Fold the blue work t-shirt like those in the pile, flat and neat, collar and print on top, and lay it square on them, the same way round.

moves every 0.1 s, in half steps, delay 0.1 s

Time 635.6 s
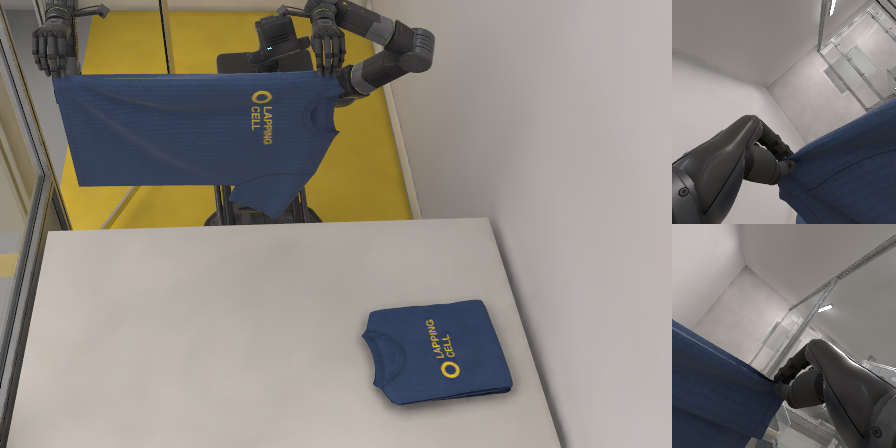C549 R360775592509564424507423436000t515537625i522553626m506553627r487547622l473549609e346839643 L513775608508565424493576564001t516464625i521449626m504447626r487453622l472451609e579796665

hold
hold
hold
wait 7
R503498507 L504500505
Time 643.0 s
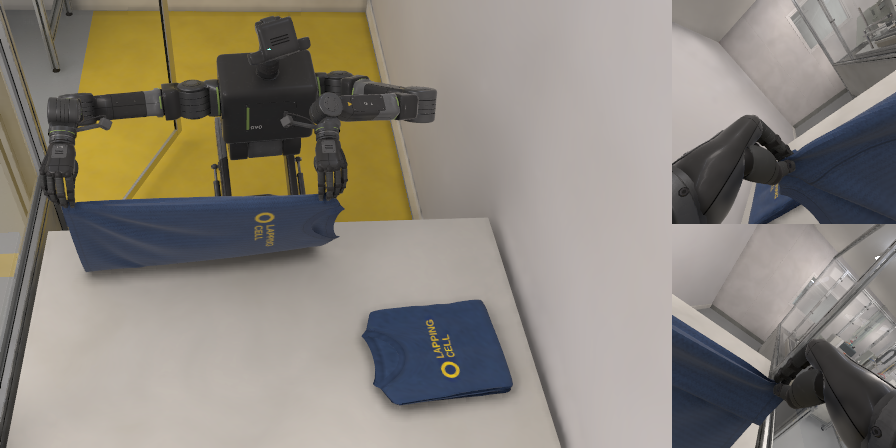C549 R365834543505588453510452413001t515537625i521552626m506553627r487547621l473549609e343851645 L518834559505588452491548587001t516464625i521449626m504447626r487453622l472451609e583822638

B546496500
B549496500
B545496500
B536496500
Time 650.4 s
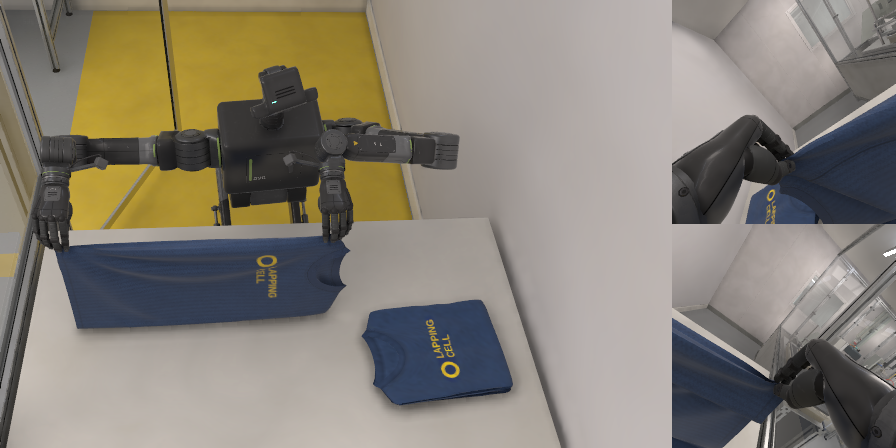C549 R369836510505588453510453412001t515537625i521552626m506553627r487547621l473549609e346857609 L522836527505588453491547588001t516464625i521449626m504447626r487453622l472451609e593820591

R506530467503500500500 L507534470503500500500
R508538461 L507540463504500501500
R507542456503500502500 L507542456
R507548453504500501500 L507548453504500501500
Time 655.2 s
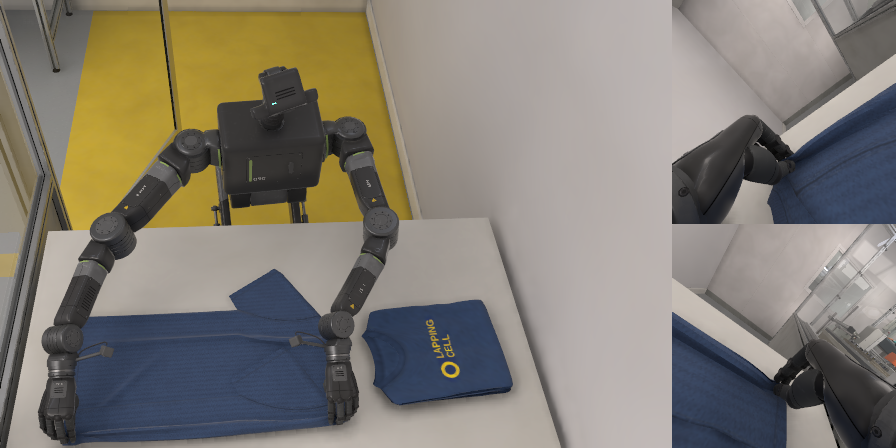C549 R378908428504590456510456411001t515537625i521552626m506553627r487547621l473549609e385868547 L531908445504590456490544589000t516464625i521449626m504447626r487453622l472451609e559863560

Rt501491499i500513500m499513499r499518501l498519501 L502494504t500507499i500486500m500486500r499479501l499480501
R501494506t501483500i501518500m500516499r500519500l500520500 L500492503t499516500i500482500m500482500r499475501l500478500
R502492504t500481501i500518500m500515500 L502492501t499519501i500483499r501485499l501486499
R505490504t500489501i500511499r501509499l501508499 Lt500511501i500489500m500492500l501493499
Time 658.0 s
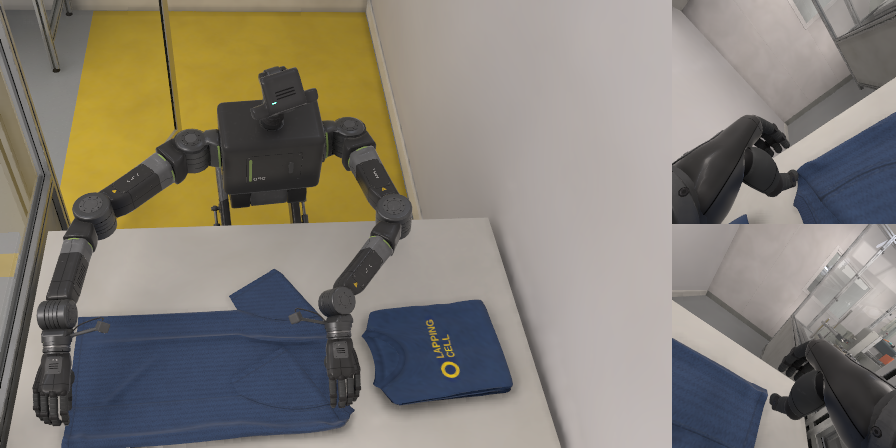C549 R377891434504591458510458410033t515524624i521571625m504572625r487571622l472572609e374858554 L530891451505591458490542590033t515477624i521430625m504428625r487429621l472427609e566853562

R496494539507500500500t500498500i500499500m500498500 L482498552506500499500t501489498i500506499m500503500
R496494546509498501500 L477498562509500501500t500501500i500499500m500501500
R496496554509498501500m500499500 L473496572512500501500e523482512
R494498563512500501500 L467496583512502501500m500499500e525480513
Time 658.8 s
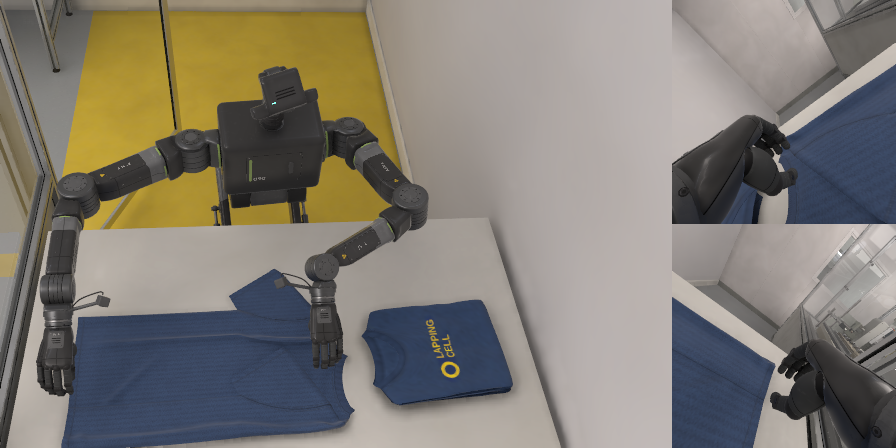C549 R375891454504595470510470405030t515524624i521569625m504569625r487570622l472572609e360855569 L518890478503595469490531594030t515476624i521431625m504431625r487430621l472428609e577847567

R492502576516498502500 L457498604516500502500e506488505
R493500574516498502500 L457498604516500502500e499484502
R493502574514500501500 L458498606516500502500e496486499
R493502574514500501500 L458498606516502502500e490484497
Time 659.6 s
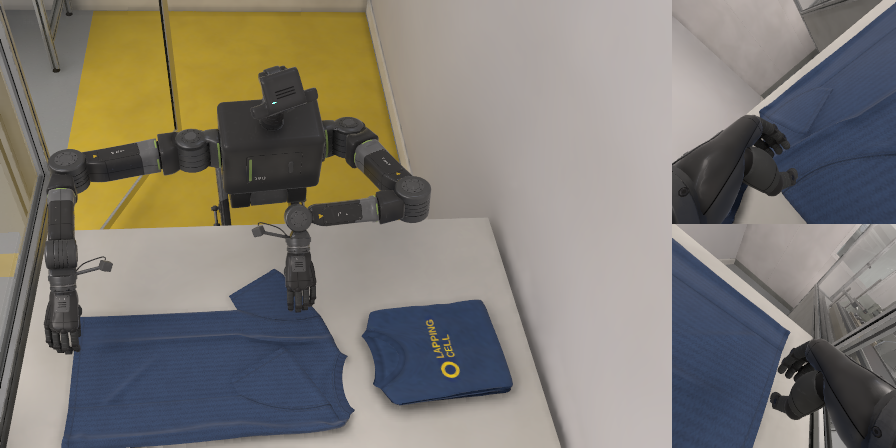C549 R371894484501599488511488401030t515524624i521569625m504569625r487570622l472572609e350855590 L501892520501599488490512599030t515476624i521431625m504431625r487430621l472428609e576842568

R494522560510498500500 L465530583512500501500e468510482
R496524554507500500500 L469532574510500500500e467514481
R496522546507500500500 L474530567507500500500e470514483
R498520540507500500500 L477530560507500500500e467516484
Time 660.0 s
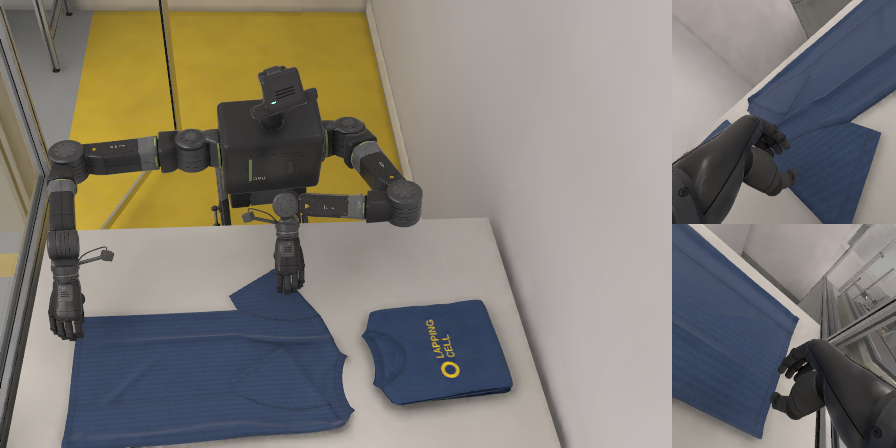C549 R370899496501600495511494401030t515524624i521569625m504569625r487570622l472572609e347856599 L494897537501600494489506599030t515476624i521431625m504431625r487430621l472428609e571844565

R500516534506500502500 L481524550506500502500e472514487
R498514530504500501500 L484522543
R498510526 L487516535504500501500
R500508520503500500500 L490512527
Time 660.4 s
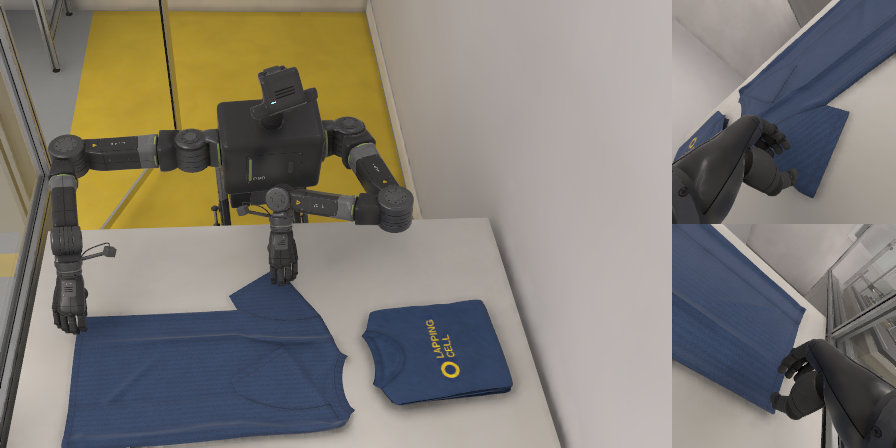C549 R369903503500600499511499401030t515524624i521569625m504569625r487570622l472572609e346856604 L490903547500600498489502599030t515476624i521431625m504431625r487430621l472428609e566847562

R501504513 L494508518
L499504509
hold
hold
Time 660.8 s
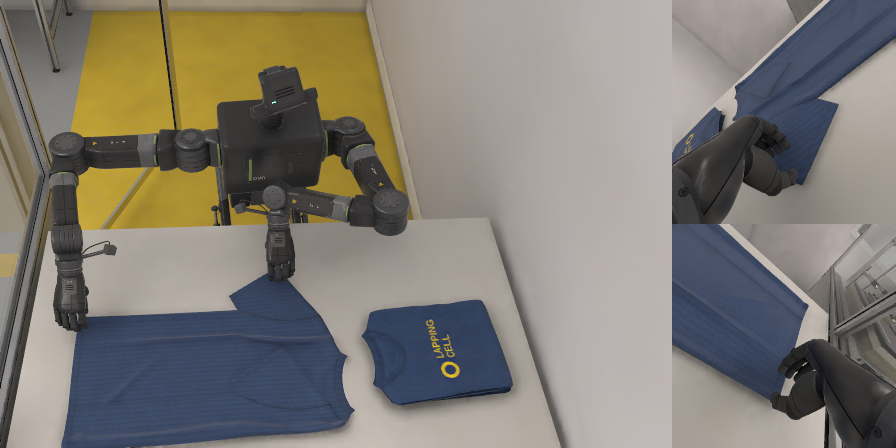C549 R369905506500600500511500401030t515524624i521569625m504569625r487570622l472572609e346856606 L488905551500600499489501599030t515476624i521431625m504431625r487430621l472428609e563848561

hold
hold
R502498501
R500498500 L499498502
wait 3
R502498501 L502500501
R502506501 L502508501
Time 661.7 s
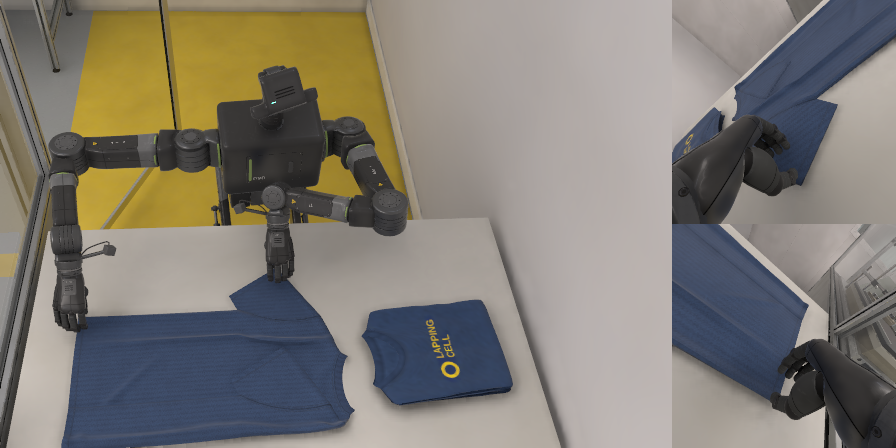C549 R368905506501600500511500401030t515524624i521569625m504569625r487570622l472572609e346856606 L488905551500600500489500599030t515476624i521431625m504431625r487430621l472428609e563848561

R503516500 L502516501
R501522498 L502520501
R501520498 L502518501500500500500
R502514501500502503500 L503514502
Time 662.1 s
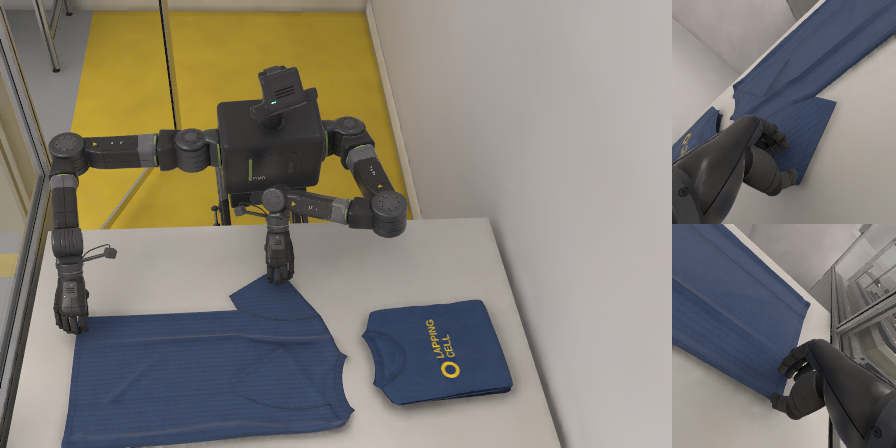C549 R368908505501600500511500401030t515524624i521569625m504569625r487570622l472572609e346856605 L488908550500600500489500599030t515476624i521431625m504431625r487430621l472428609e563850561

R502510501 L502510501
R502506501 L502508501
R502504501 L500506503
R500504503 L500504503
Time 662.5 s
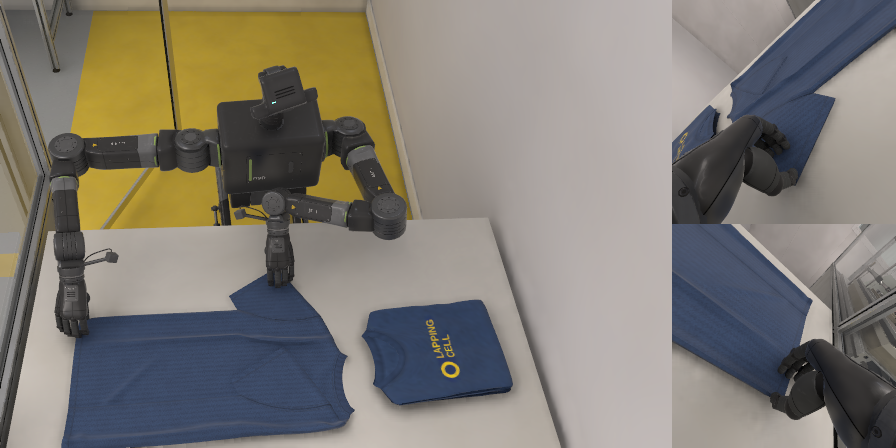C549 R368911505499600500510500401030t515524624i521569625m504569625r487570622l472572609e346856605 L488911550500600500489500599030t515476624i521431625m504431625r487430621l472428609e562852560

R502504504t500500501 L500504503
R502504504i500501500 L502506501
hold
R500504503 Lt500500501
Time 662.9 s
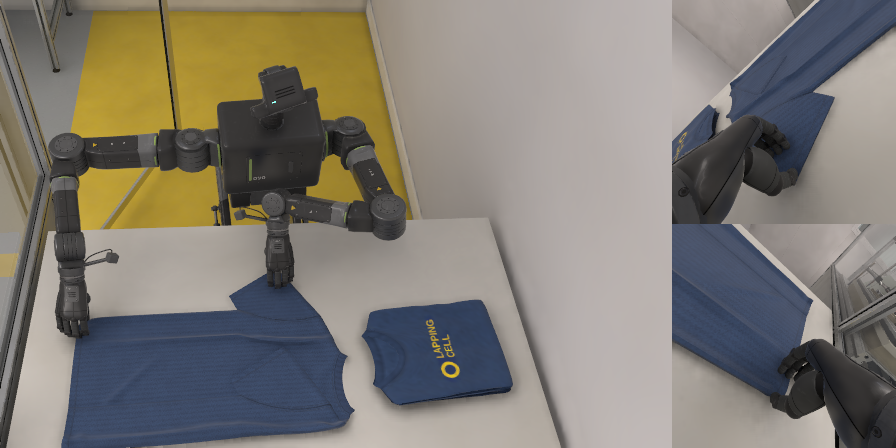C549 R368911505499600500510500401030t515524625i521569625m504569625r487570622l472572609e346856605 L488911550500600499489501599030t515476624i521431625m504431625r487430621l472428609e562853560

Rm500501500 Lt500499501
hold
Rm500501501 L503506502m501500501
R502504501t499500500
Rt500507499i500496500m500496500r500494500l500495500 Lt500494500i500505500m500505500r500504500l500505500
Rm500495500 L502504501
Ri500496500r500494500l500495500 Lt500494500i500505500m500505500r500505500l500505500
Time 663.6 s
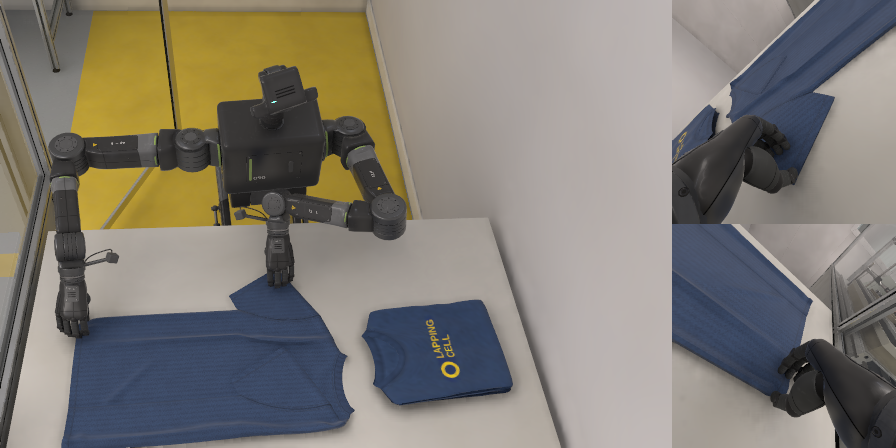C549 R368911505499600499510499401025t515528625i521567625m504567625r487567622l472569609e346856605 L488911551500600500489500599025t515474625i521433626m504433625r487432621l472431609e562853560

Rt500504500i500496500m500496500r500494500l500495500 Lt500494500i500505500m500505500r500505500l500506500
Ri500496500m500496500r500494500l500495500 Lt501494500i500505500m500505500r500505500l500506500
Rt500503500i500496500m500496500r500494500l500495500 Lt501494500i500506500m500505500r500505500l500506500
Rt500504500i500496500m500496500r500494500l500495500 Lt501494500i500506500m500505500r500505500l500506500
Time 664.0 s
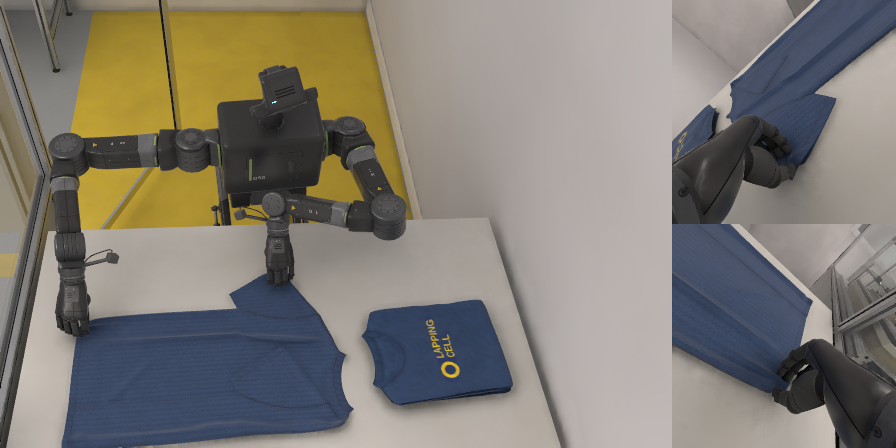C549 R369911505499600499511499401015t515532624i521563625m504562625r487559622l472563609e346856604 L488911550500600500489500599013t515467625i521438626m504439625r487438621l472438610e562853560

Rt500504500i500496500m500496500r500494500l500495500 Lt500494500i500506500m500505500r500505500l500506500
Rt500504500i500496500m500496500r500494500l500495500 Lt500494500i500507500m500505500r500505500l501506500
R500506503t500505500i500496500m500496500r500494499l500495500 Lt500493500i500507500m500506500r500505500l501506500
Rt500505500i500496500m500496500r500494499l500495500 Lt500492500i500508499m500506500r500505500l500506500
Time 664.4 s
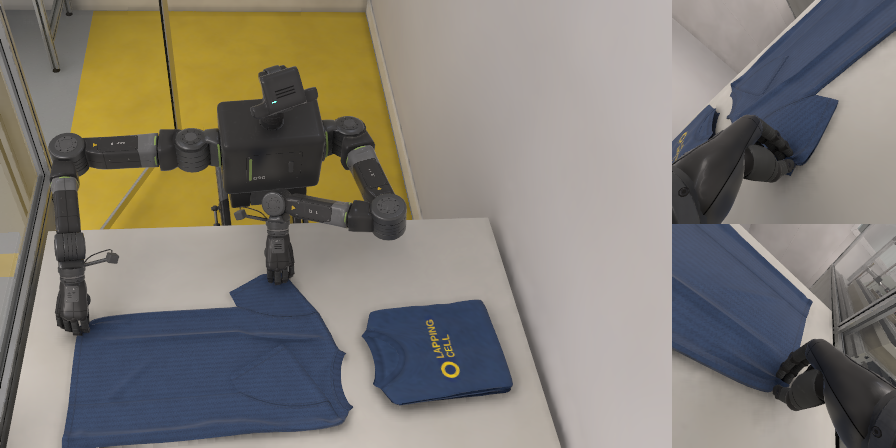C549 R369911505499600499511499401007t515536625i521558625m504558625r487552622l472557609e346856604 L488911550500600499489501599001t515461625i521445626m504445626r487445622l472446610e562853560

Rt500506500i500495500m500496500l501495500 L502504504t500492499i500508498m500506499r500505500
R499504504t500507499i500495500m500495500l501495500 Lt500497498m500507499r500505500
Rt500508499i500494500m500495500 Lt502481494i499511496m500505497r500505500
Rt500504499i500493499m500494500 L502504501t503468487i498517493m501507495r500503500
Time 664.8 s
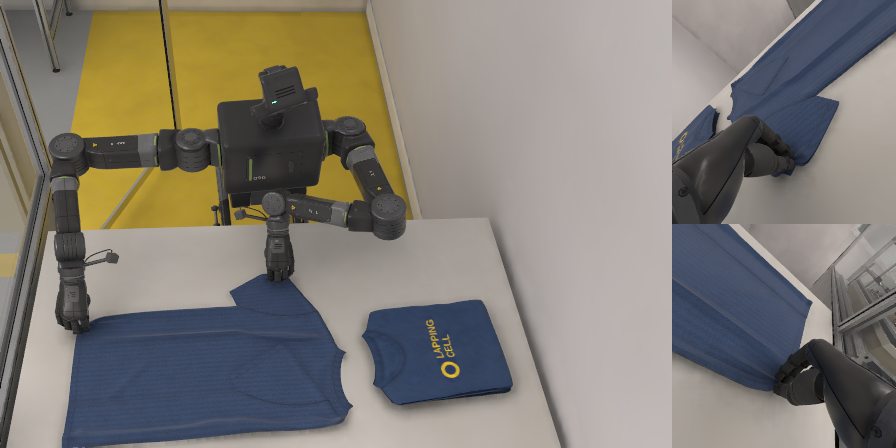C549 R368911505500600499511499401001t515539625i521555626m504554626r487547621l473550609e346856604 L488911550500600499489501599000t515461626i522448626m504449627r487451622l472451610e562853560

Ri500497499m500498500 Lt505457480i497522490m501510494
Rt501518494i499490496m501495497
Rt503532487i498484493m501492495 Lt506460480
Rt504541480i498481490m501490494 L503504502
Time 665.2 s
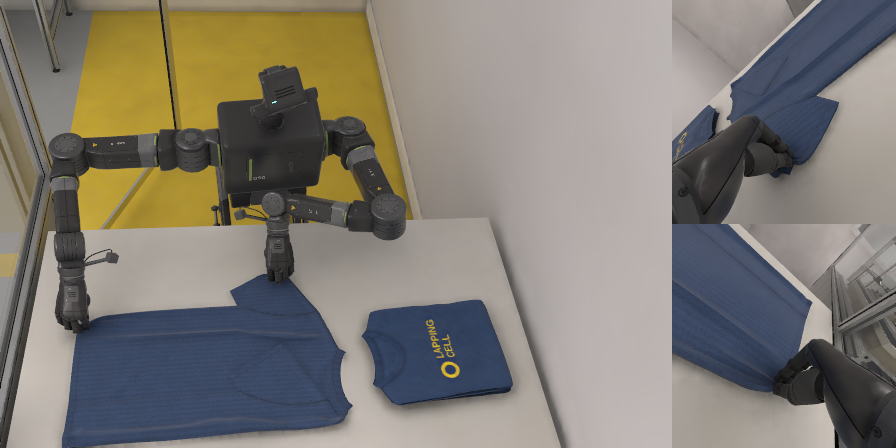C549 R368911505499600500511500401000t515537626i521551626m504552626r487547621l473549609e346856604 L488911550500600500489500599000t513455625i521448626m502448626r487453622l472451610e562853560

R500504503 Lm503511494
R500504503
hold
Ri497479491
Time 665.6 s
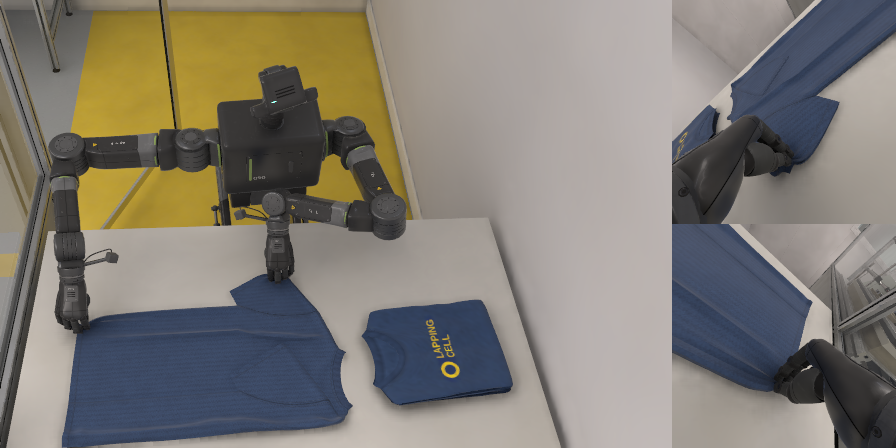C549 R368911505499600500510500401000t515540625i522553626m505554626r487547621l473549609e346856605 L488911551500600499489501599000t513454625i521448626m504447626r487453622l472451610e562853560

hold
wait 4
R502506501
hold
hold
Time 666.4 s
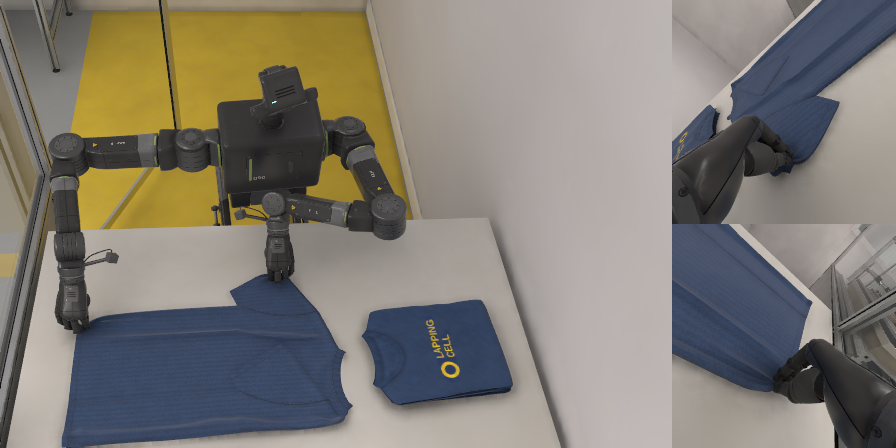C549 R368911505499600500510500401000t516540626i523552626m505554626r487547621l473549609e346856604 L488911551500600499489501599000t513454625i521448626m504447626r487453622l472451610e562853560

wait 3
R502500504 L500498503
R501494506501498498500 L499492504
R501488508 L501484506502500501500
R500480510 L503476507
R502476511t505535482m500489495 L503472507
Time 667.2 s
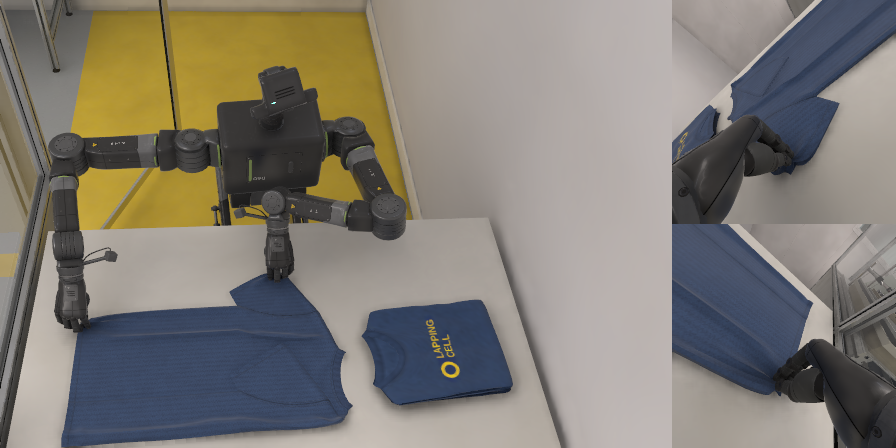C549 R368910506500600500511500401000t514544625i523552626m505553625r487547621l473549609e346856605 L488909551500600500489500599000t513454625i521448626m505447626r487453622l472451610e562852560

R501478508 L501474508
R501486506 L501484506
hold
hold
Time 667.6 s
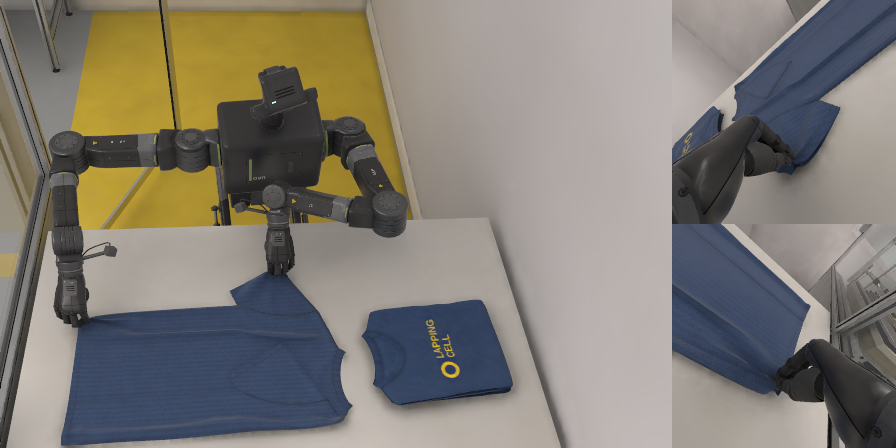C549 R368907507500600500511500401000t514545624i523552626m504553626r487547621l473549609e346856606 L488905552500600500489500599000t513454625i521448626m505447626r487453622l472451610e563850561

hold
hold
B492501500
B478502500
L500496510500500500500 B463503500
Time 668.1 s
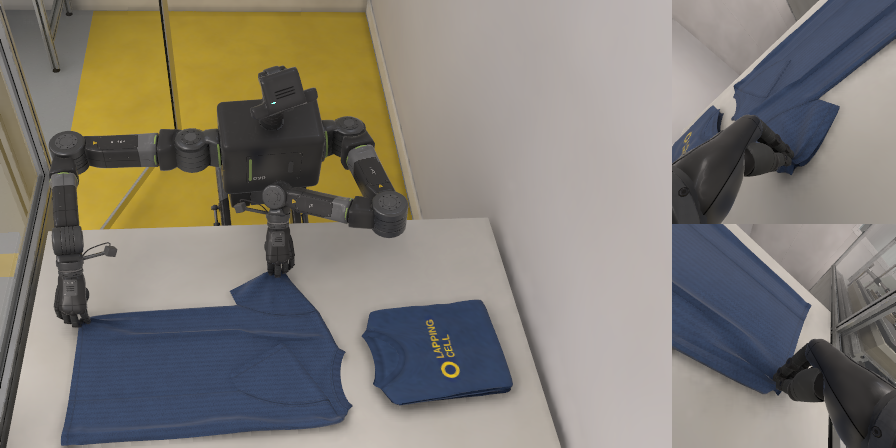C549 R368908508500600501511501401000t514545624i523552626m504553626r487547621l473549609e346856608 L488906553500600501489499599000t513454625i521448626m505446626r487453622l472451610e563850562

B452504500
Lt506467483 B446505500
B445505500
L504500495 B451505500
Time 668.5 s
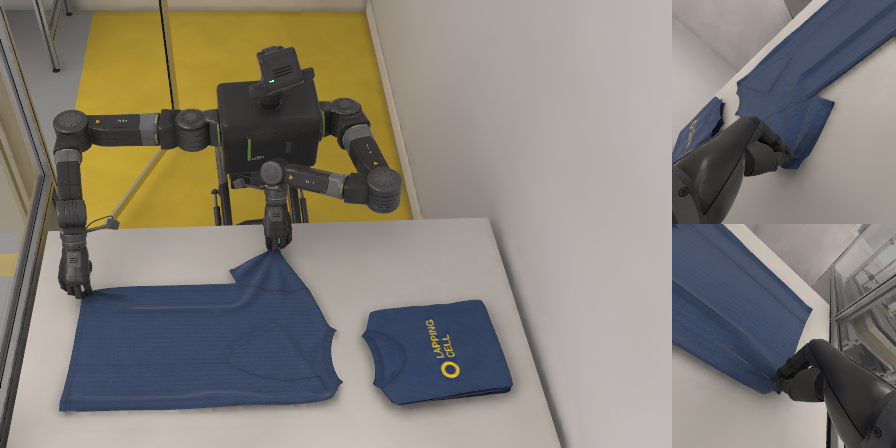C549 R365906531500600500511500401000t514545624i523552626m504553626r487547621l473549609e344856628 L485905577500600500490500599000t513451624i521451625m504446627r487453622l472451610e560850581

B461504500
B475502500
B489501500
hold
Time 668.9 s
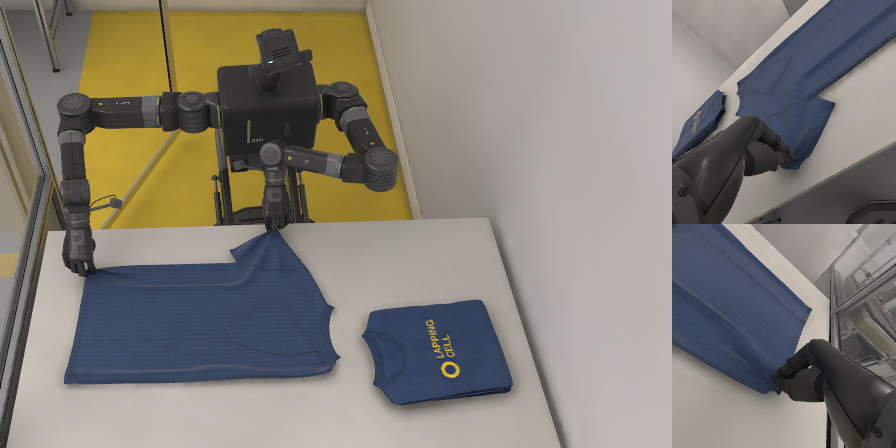C549 R364906546500600500511500401000t514545624i523552626m504553626r487547621l473549609e342856645 L483905592500600500489500599000t513451624i521451625m504446627r487453622l472451610e558850599

hold
hold
hold
hold
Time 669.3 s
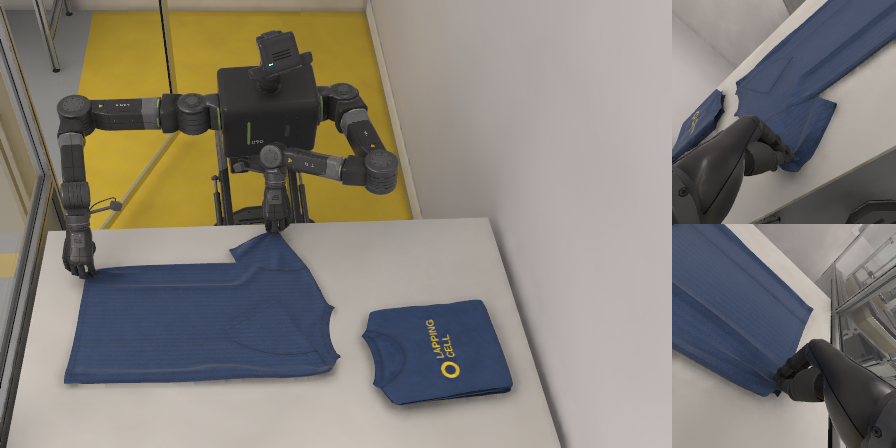C549 R364907545500600501511500401000t514545624i523552626m504553626r487547621l473549609e342856645 L484905590500600501489499599000t513451624i521451625m504446627r487453622l472451610e559850599

hold
hold
hold
hold
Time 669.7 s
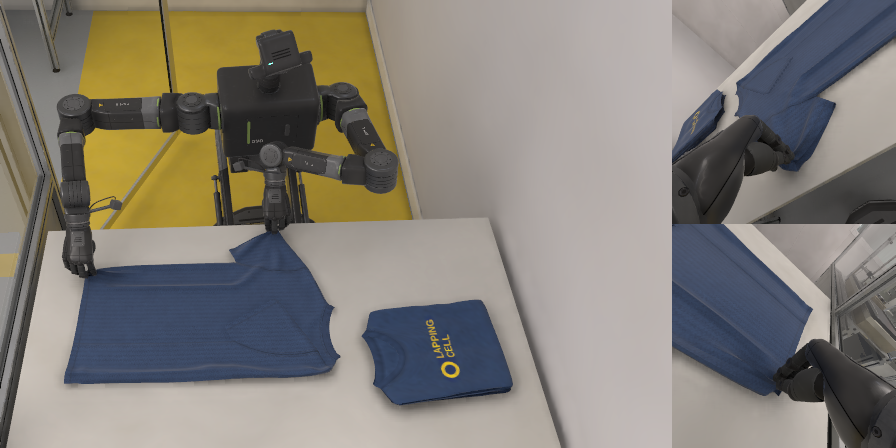C549 R364907545500600500511500401000t514545624i523552626m504553626r487547621l473549609e342856645 L483905591500600501489499599000t513451624i521451625m504446627r487453622l472451610e558850599

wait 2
R502494501 L502492501
R502492501 L501484498
R501490498 L502474494
R501488498 L503468490497500500500
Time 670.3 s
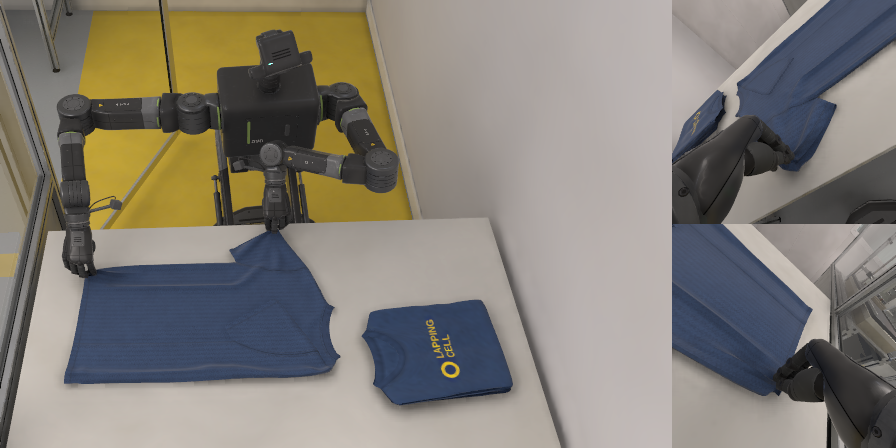C549 R364906545500600500511500401000t514545624i523552626m504553626r487547621l473549609e342856645 L483904590500600501489499599000t513451624i521451625m504446627r487453622l472451610e559849599

R501486498 L503462485
R502484497 L503458482
R502484494 L504450478498500499500
R501482491 L503446472
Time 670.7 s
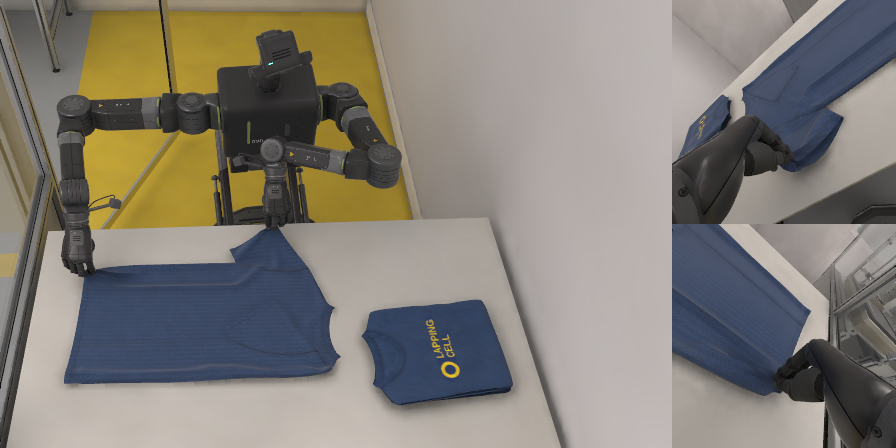C549 R364904544500600500511500401000t514545624i523552626m504553626r487547621l473549609e342856644 L484896587500600500490500599000t513451624i521451625m504446627r487453622l472451610e560846600

R503482490 L505442466496500499500
R504480488 L505440459e506466509
R502480487 L507444456
R502480487 L505448452497500500500
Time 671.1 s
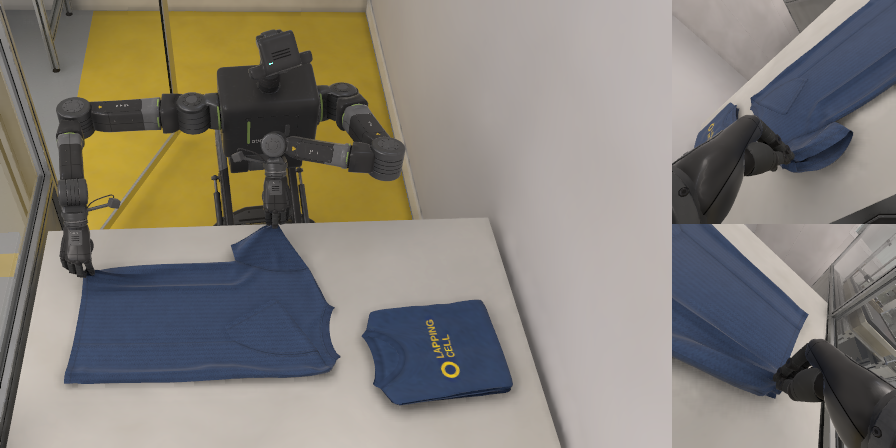C549 R364901542500600500511500401000t514545624i523552626m504553626r487547621l473549609e342856642 L484885579500600498489502599000t513451624i521451625m504446627r487453622l472451610e561840602

R503484485499502502500 L505452449496500499500
R503484482 L504454446
R501484481 L506456440496500499500
R502484480 L508456434494502501500
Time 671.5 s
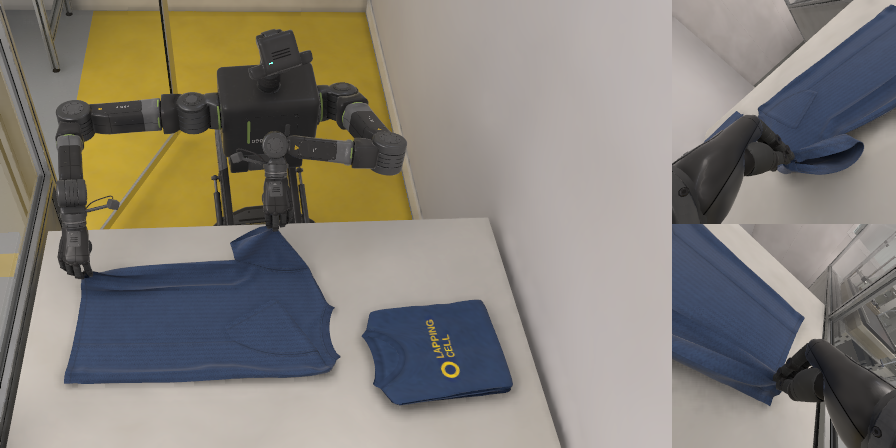C549 R364898538500600500510500401000t514545624i523552626m504553626r487547621l473549609e343855638 L485876568501600496489504599000t513451624i521451625m504446627r487453622l472451610e561836603

R504484478500502500500 L509458430494502501500
R504486478 L508462427494502501500e488488499
R502488477 L508468424e482488497
R502490477 L508476424496500499500e479492495
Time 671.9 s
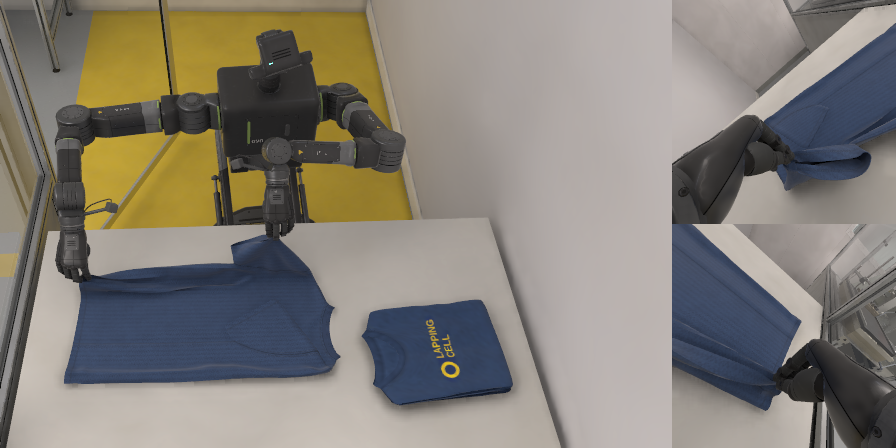C549 R365896533500600500510500400000t514545624i523552626m504553626r487547621l473549609e344855634 L486868553500600494491506599000t513451624i521451625m504446627r487453622l472451610e560834603

R502492477500502500500 L507484426493500500500
R504496478 L508496427
R505500476502500501500 L508506427494500501500
R505504476504500501500 L508516427494500501500
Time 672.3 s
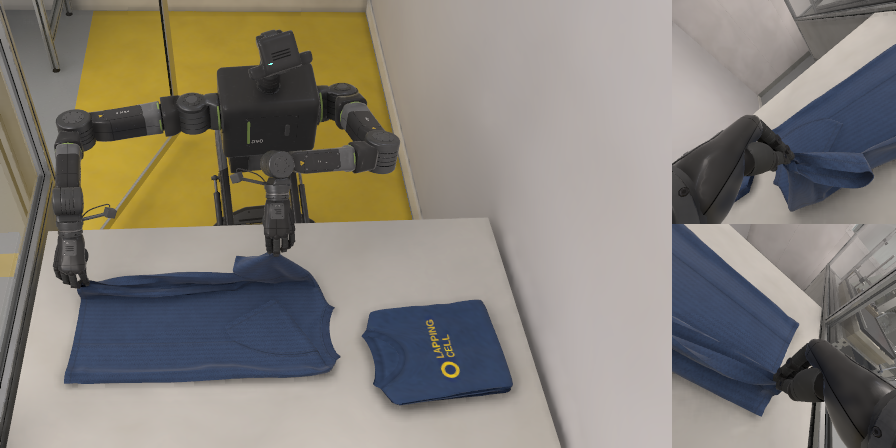C549 R365895528500600501509501400000t514545624i523552626m504553626r487547621l473549609e346855629 L488866538501600491491509599000t513451624i521451625m504446627r487453622l472451610e557834602

R505506476504500501500 L508526427493500500500
R503506475504500501500 L508532427494500498500
R505508476504500501500 L507536429494500498500e467522488
R504510478504500501500 L508540431493500500500
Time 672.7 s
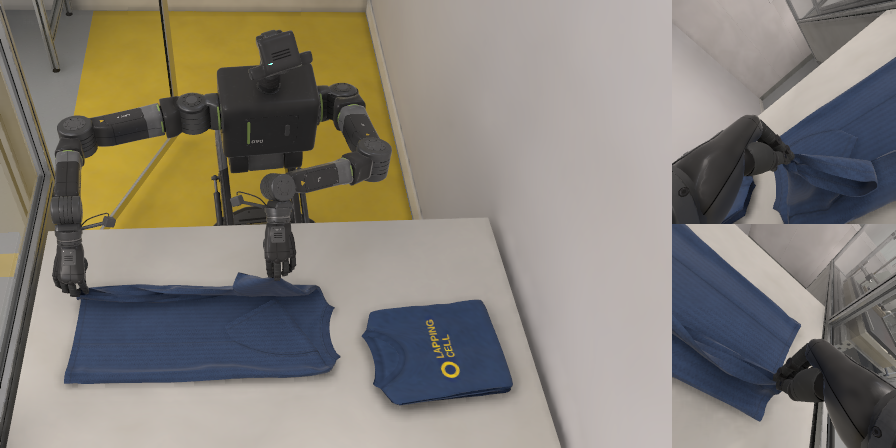C549 R365897523500600504509504401000t514545624i523552626m504553626r487547621l473549609e348855622 L489872522501599488491512599000t513451624i521451625m504446627r487453622l472451610e551838599

R504510481 L509542437
R503510482503500502500 L505544445494500501500
R503510485504502501500 L506544447493500500500
R502512487504502501500 L505544452
